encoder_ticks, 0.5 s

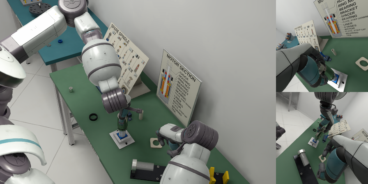R joints 75 55 -27 107 101 -93 -46, 639 -286 218, 0 1 -100, 4 100 1, 12, tips 24 35 133, 26 81 135, 9 55 93. L joints 140 16 -113 120 81 -98 151, 590 -21 175, -2 0 -100, -64 -77 1, 44, tips 21 -25 153, 34 -89 154, 9 -90 154. Torso joints 392. Base. Camera 162 -708 1143, 42 57 -70, 84 -54 7
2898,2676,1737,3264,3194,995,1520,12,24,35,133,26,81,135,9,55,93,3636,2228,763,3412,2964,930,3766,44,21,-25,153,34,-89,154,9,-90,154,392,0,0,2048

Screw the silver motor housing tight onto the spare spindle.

2900,2676,1737,3264,3194,994,1521,13,24,34,133,26,81,135,9,55,92,3676,2355,712,3533,2707,1200,3324,27,22,-41,150,33,-80,154,8,-84,152,391,0,0,2048
